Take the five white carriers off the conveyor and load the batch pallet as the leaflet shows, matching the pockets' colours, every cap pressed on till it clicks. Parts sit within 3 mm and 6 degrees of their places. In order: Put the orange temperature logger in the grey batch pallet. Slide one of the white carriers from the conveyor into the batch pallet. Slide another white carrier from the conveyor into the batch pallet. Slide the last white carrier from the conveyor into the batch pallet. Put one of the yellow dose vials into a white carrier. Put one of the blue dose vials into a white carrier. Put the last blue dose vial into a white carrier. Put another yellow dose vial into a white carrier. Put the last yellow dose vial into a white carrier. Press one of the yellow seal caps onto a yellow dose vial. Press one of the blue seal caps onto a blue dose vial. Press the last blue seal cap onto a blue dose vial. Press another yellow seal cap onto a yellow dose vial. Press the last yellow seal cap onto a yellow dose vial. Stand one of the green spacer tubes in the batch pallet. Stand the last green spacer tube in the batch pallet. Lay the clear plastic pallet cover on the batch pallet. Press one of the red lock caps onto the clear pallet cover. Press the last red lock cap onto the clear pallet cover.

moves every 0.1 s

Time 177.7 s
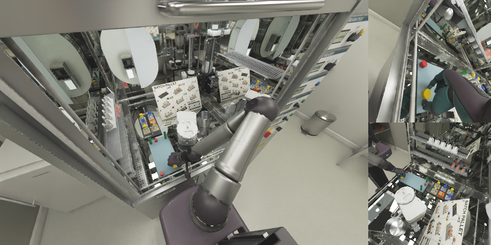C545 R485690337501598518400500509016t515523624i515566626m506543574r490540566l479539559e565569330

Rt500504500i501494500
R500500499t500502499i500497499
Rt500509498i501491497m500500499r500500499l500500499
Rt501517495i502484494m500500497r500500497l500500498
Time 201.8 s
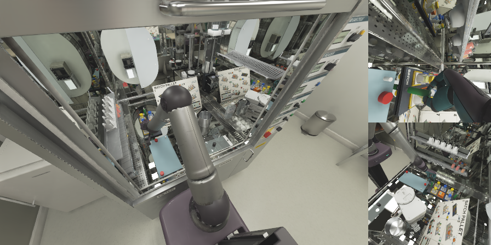C545 R437673402517577561403502525006t516532624i516560625m506545562r490542556l478542551e494558330

R501512500e499509509
R502507500e500506505
Re500503503
hold
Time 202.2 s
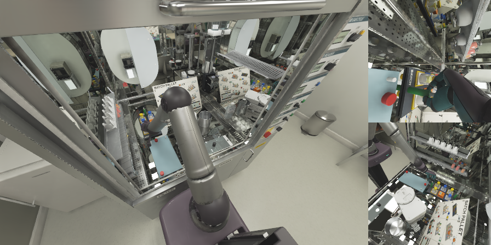C545 R437675402517577561403502525006t516532624i516560625m506545562r490542556l478542551e494561332

Rt499510497r500501499
hold
hold
R501499500t500505499i501495499
Rt501500500i500499500r500499500
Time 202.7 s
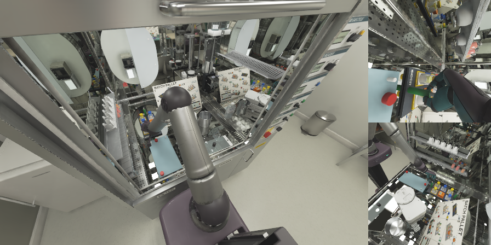C545 R437675402517577561403502525006t515532624i516561626m506545562r490543556l478542551e494561332

Rt501498500i500502500
R501497500t500496500i499504500
R501491499t500490500i500511500m500500502r500499502l500499501
R502481499t499487500i499513500m500499507r500499504l501497503
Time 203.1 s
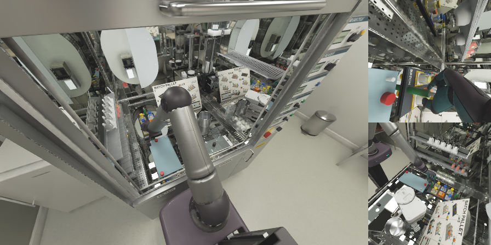C545 R437674402517577561403502525017t516525625i515568626m506545563r490541557l478541551e494560331

R505465498500501500500t499491500i500510500m500499505r500499507l500499504
R510451498499502502500m500500506l500499503
R525447495498504505500m500500506r500499504l500501504
R543452491498507509500r500500502l501499504
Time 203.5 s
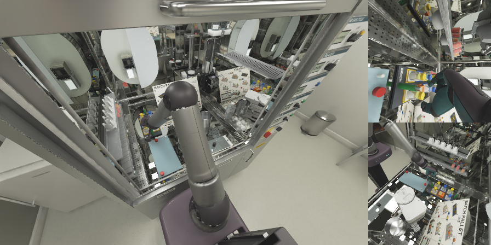C545 R441660401517578560404499528027t515518625i515576626m506544572r490540563l478540556e498552324

R560467489497511512500r500500502l501499504e566476488
R568481487497514514500m500500502r500500502
R568491487497517514500m500500501r500500502
R564496487497519513500
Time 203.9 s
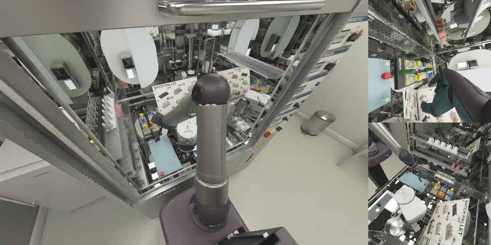C545 R461654397514582555410487542027t515518625i515576626m506544574r490540566l479539559e517545321

R556498488497521511500
R549499489498523510500
R543499491498524509500
R539499492498525508500
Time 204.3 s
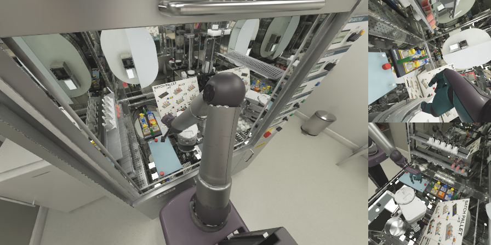C545 R476654394517585549425479563027t515518625i515576626m506544574r490540566l479539559e525542316

R537499493498525507500e497493488
R535499493498525507500
R535499494498525507500
R536499494498525507500
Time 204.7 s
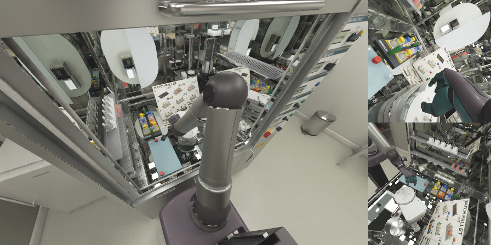C545 R488654392522588542447475581027t515518625i515576626m506544574r490540566l479539559e524540313

R535499493498525507500
R535499493498525507500
R535499493499525507500
R535499493498525507500
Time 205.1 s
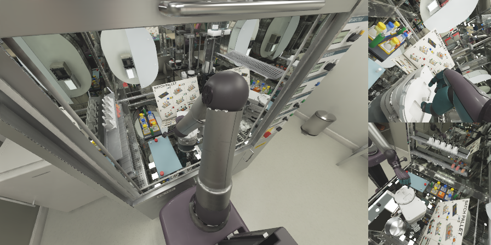C545 R499654390525591533473473593027t515518625i515576626m506544574r490540566l479539559e523539310

R536499493498525507500
R536499493498524507500
R536499493498524507500
R536499494499524507500
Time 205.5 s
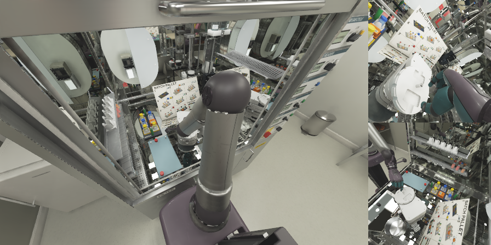C545 R510654388525594525500475597027t515518625i515576626m506544574r490540566l479539559e522538307

R536499494499525508500
R536499494498525508500
R536499493498525508500
R536499493498524508500e507499496
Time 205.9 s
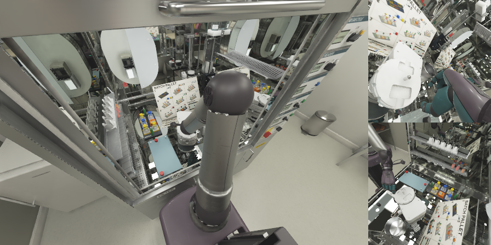C545 R521654386522596516528477593027t515518625i515576626m506544574r490540566l479539559e523537305

R536499493498524508500
R536499493498524508500
R536499493498525508500
R536499493498525507500
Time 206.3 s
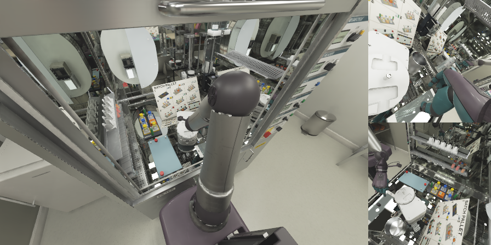C545 R530654384518598510551482584027t515518625i515576626m506544574r490540566l479539559e525536304

R536499493498525507500
R536499493499524508500
R536500493499524508500
R536500492499524508500
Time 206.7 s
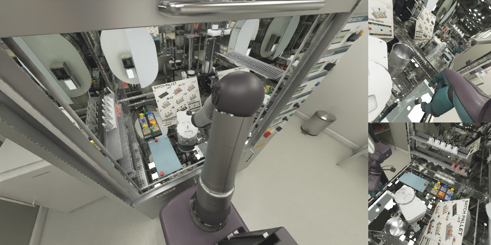C545 R542654381510599504575490566027t515518625i515576626m506544574r490540566l479539559e527537304

R537504493498525508500
R536511492498524508500
R531527494499521507500
R524543495499516506500
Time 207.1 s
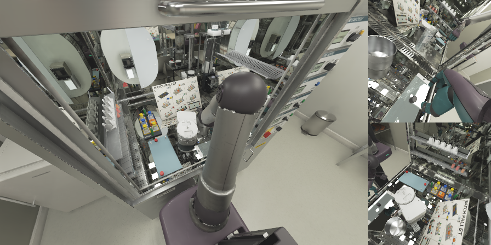C545 R553659379502600501589498545027t515518625i515576626m506544574r490540566l479539559e530538307

R516555496
R509558497
R503549498500502500500
R501537498
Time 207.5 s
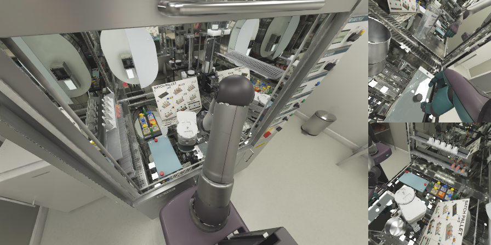C545 R556676378500600500592500539027t515518625i515576626m506544574r490540566l479539559e533546321

R500522498
hold
hold
R500501499
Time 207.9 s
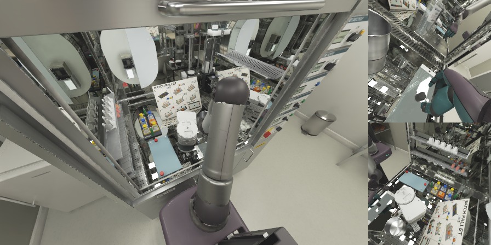C545 R556680378500600500592500539027t515518625i515576626m506544574r490540566l479539559e532549325

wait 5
R499499499
hold
hold
hold
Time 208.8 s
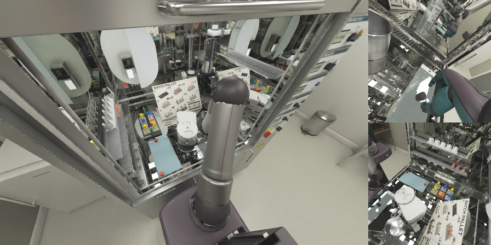C545 R555680378500600500592500539027t515518625i515576626m506544574r490540566l479539559e532549326

hold
R499508498500501501500t500505500i500494500
R499515498
R499520498t500505500i500494500
R499519499t500505500i500494500
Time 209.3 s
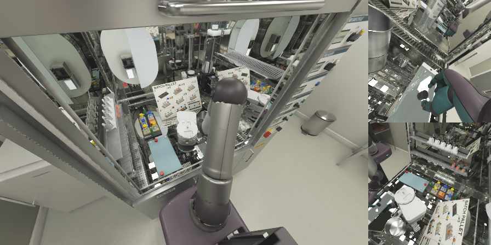C545 R555683378500600500592500539020t515522625i515570626m506544574r490540566l479539559e532552328

R500515499t500505500i500494500
R500509499t500505500i500494500
Rt500505500i500494500
Rt500505500i500498500
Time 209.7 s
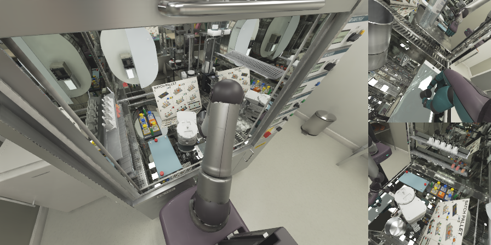C545 R555687378500600500592500538011t515528625i515565626m506544574r490540566l479539559e532554331

Rt500501499i500497499
Rt500505499i501492498m500500499r500500499l500500499
Rt500506498i501490497m500500497r500500497l500500497
Ri501491498l501500497
R500499499t501507498m500500497r500500497
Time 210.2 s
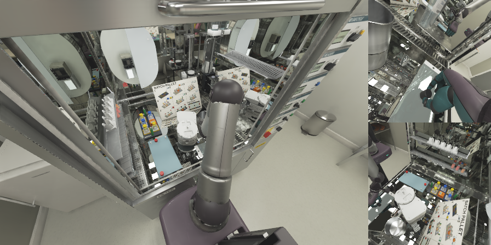C545 R555687378500600500592500538010t515528624i515563626m507544572r490540564l479539557e532554331

R500492499i501493498m500500497r500500497l501501498
R500483499m500500497l500500498
R501465499
R502448499m500500497r500501498l500501498
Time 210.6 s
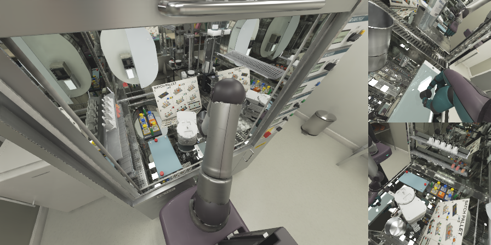C545 R555683378500600500592500539010t515528624i515563626m507544569r490540561l479539555e532551328

R502434499
R500427499
R495425500500498500500m500500498r500501499l500501499
R487428502500494500500
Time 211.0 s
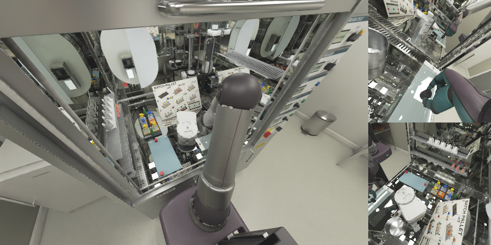C545 R555662378500600500592500539010t515528624i515563626m507544566r490541559l479541553e532540311

R471440506500488500500
R456456509500482500500
R444474512500478500500
R438487513500476500500
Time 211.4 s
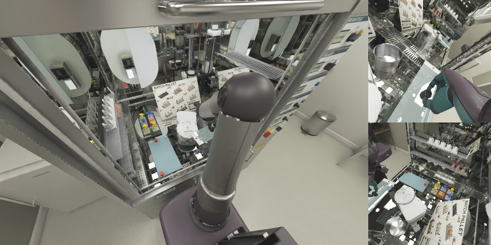C545 R544646381500600500585500553010t515528624i515563626m507544565r490541559l478541553e529535299

R435496513500475500500
R434499513500474500500
R434501513500474500500
R434501513500474500500
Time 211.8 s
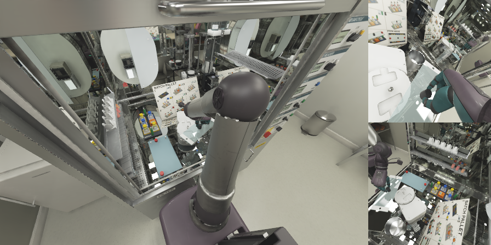C545 R523646386500600500567500574010t515528624i515563626m507544565r490541559l478541553e527535300

R435501513500474501500
R435500513500474501500
R435501513500474501500
R435501513500474500500
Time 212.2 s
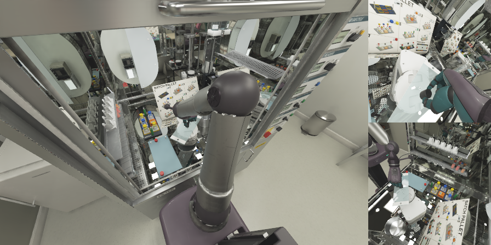C545 R503646390500600500544500590010t515528624i515563626m507544565r490541559l478541553e525537305

R433501515501474500500
R432500517501474501500
R432501522500475501500
R431500526500476501500
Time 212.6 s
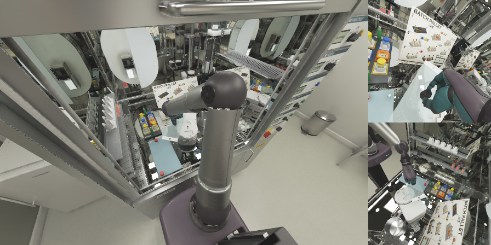C545 R484647395500600500520500598010t515528624i515563626m507544565r490541559l478541553e523541313

R433501531500477501500
R434500534501478501500
R436500538501479501500
R437500540501481500500
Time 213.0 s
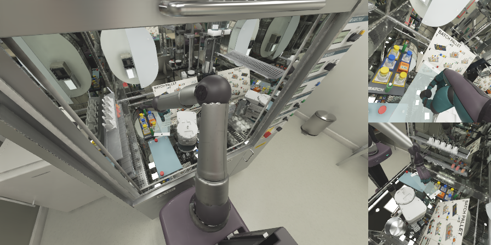C545 R463647405500600500495500600010t515528624i515563626m507544565r490541559l478541553e520549326

R438500543501482500500
R439501543501482500500
R440503543500482501500
R443507541500483501500
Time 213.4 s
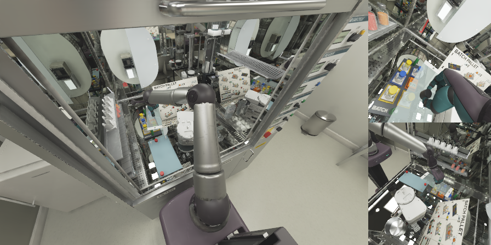C545 R440648420501600500472500596010t515528624i515563626m507544565r490541559l478541553e514564340

R451517536500486501500
R460527530501488501500
R474530519
R486527510
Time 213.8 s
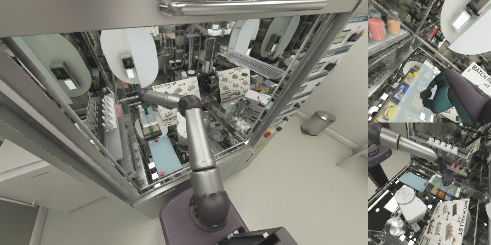C545 R426655430500600499459501591010t515528624i515563626m507544565r490541559l478541553e505581349

R496518504
R500509501
hold
hold
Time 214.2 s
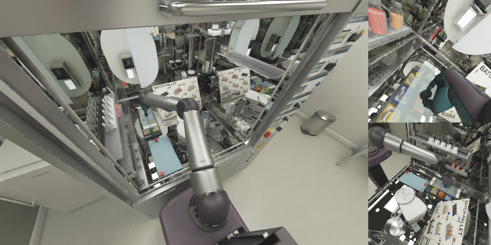C545 R425660431500600500458500591010t515528624i515563626m507544565r490541559l478541553e504585350

hold
hold
hold
hold
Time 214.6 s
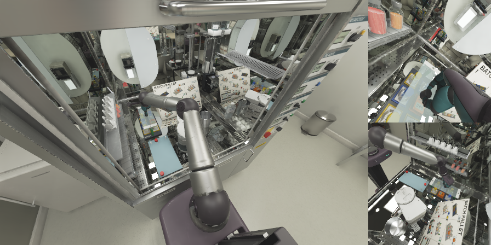C545 R425660431500600500458500591010t515528624i515563626m507544565r490541559l478541553e504585350

hold
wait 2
R502498499
hold
hold
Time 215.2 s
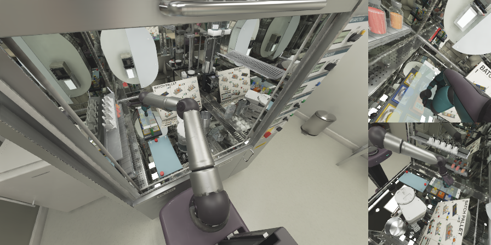C545 R425660431500600500458500591010t515528624i515563626m507544565r490541559l478541553e504584350

hold
R500499499500499500500
R499500499
R499501499
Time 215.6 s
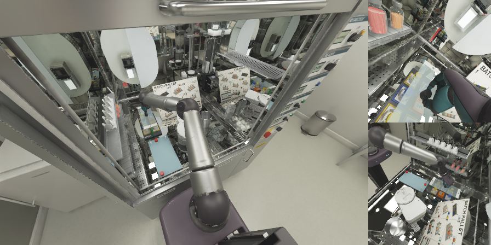C545 R425660431500600500457500591010t515528624i515563626m507544565r490541559l478541553e504585351

R500502499
R501503499
R501504499
R501506499
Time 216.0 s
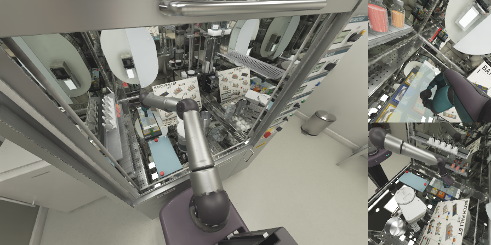C545 R424661431500600500457500590010t515528624i515563626m507544565r490541559l478541553e504585351

R501506499
hold
hold
hold
hold
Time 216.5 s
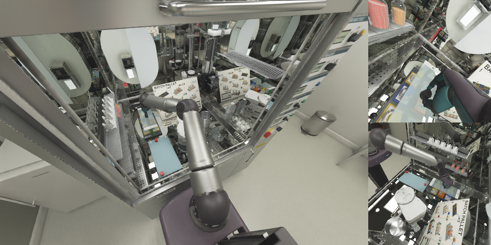C545 R424663431500600500457500590010t515528624i515563626m507544565r490541559l478541553e504586351

R501502499
R501505499
R501507499
R501507499
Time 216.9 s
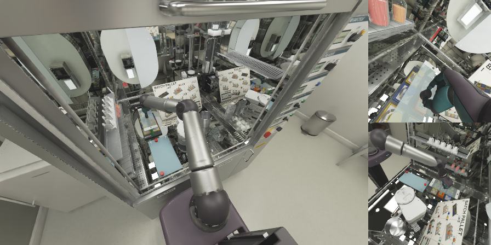C545 R424665431500600500457500590010t515528624i515563626m507544565r490541559l478541553e503587351

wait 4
Rt500504499i501496499
R501498499t500499500i500499500
Rt500498500i500502500
R501497499t500496500i499504500
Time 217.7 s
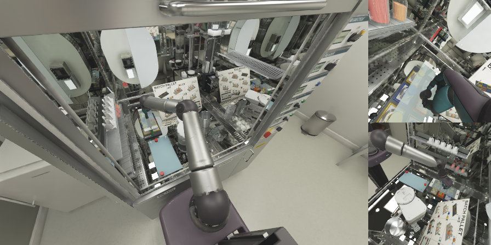C545 R424666431500600500457500590013t515526624i515564626m507544565r490541559l478541553e503587351

R501492499501499500500t500490500i500512500m500500502r500500502l500500501e499495497
R502485497t500492500i500512500m500499505r500499504l500500503
R505476489504496498500t500495500i500508500m500500504r500499504l500498505
R510472479507492495500m499500506r500499505
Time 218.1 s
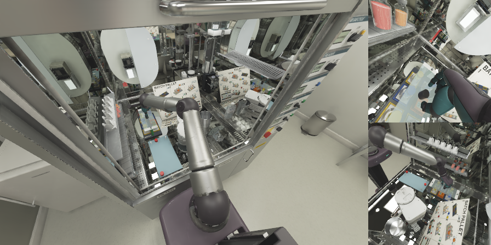C545 R425661429501600503455498589027t515518624i515576626m507544569r490540563l478540557e504584350

R515478470510488492500r500500502l501499503
R518489463512486490500m500500504r500500502l500500502
R519500460513485489500m500500502
R520506459514484488500i500499500r500500501l500500501
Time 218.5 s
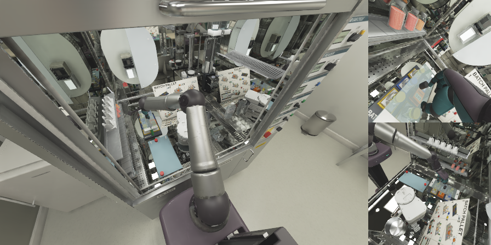C545 R430657420510598517442492581027t515518624i515576626m506544574r490540565l478539559e508570344

R520509458514484488500
R520510457514484489500
R521510456513484489500
R522510457513484489500
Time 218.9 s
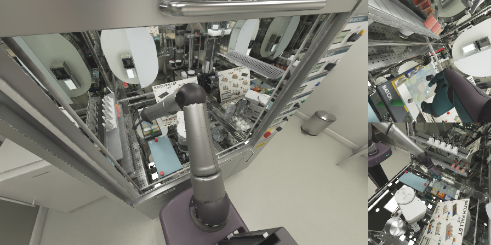C545 R436660407517592534428488568027t515518624i515576626m506543574r490540566l479539559e506559335

R522511457513484488500
R521512458514483488500
R520518458514483489500
R519526460514484489500
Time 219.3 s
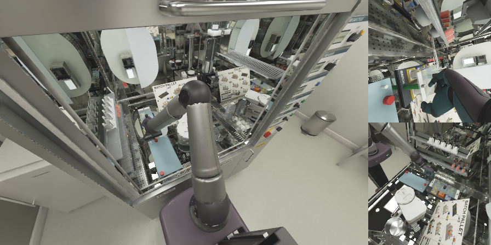C545 R443665395521583551416490552027t515518624i515576626m506543574r490540566l479539559e508555332

R515538467511487492500e506522522
R511545475508490494500e501532529
R506542485505494497500
R504533491
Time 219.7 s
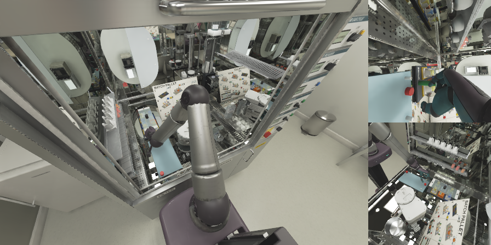C545 R446677388521577560410491543027t515518624i515576626m506543574r490540566l479539559e509563339

R502520495
hold
R501503499
hold
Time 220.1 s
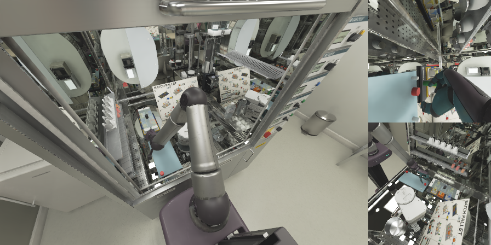C545 R447681387521576561410491542027t515518624i515576626m506543574r490540566l479539559e509567342

hold
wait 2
R500508500t500505500i500494500
R498517500
R498522500t500505500i500493500
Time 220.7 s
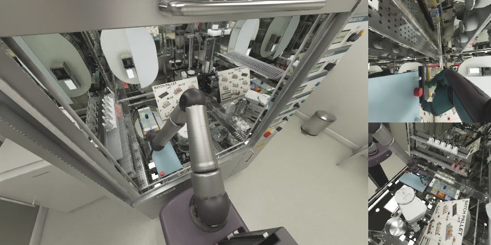C545 R446683388521577561410491542021t515521624i515572626m506543574r490540566l479539559e508569343

R499521500t500504500i500493500
R501515500t500504500i500493500
R501509499t500504500i500493500
Rt500504500i501493500
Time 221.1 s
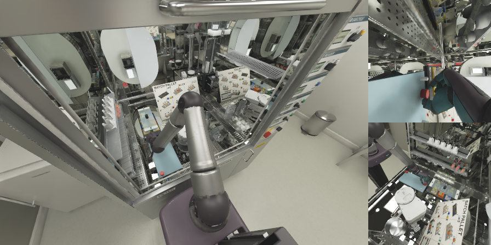C545 R446689388521576561410491542012t515526624i515563626m506543574r490540566l479539559e506574346

Rt500505500i501493500
Rt501503499i501494498
Rt501511497i502487495m500500498r500500498l500500498
Rt502518494i503481492m500500497r500500497
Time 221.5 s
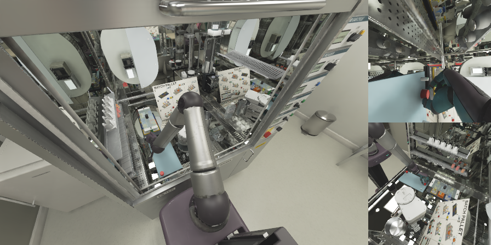C545 R446689388521576561410491542010t515527624i516560625m506544573r490540565l478539558e506574346

Rt502521493i503480492l501500497
R501499499t503521494m500500497r500500497
R501493499m500500497r500500497l501501498
R501483499m500500497l500500498e505488493
